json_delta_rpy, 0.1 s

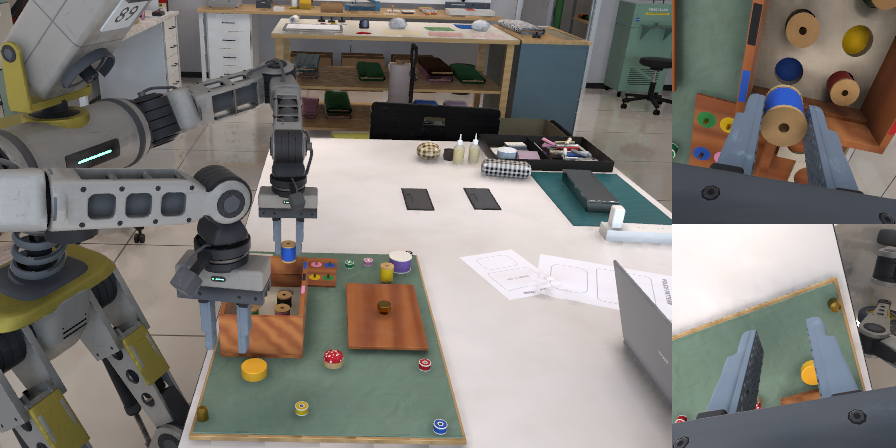R 459 -153 203, 0 0 -100, -96 -29 0, 34. L 336 250 137, 0 0 -100, -90 -43 0, 29. Base. Camera 866 -744 693, -36 84 -41, 91 41 3

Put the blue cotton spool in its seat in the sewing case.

{"left": {"position": {"x": -0.4, "y": -0.4, "z": 0.0}, "grip": 0.21}}
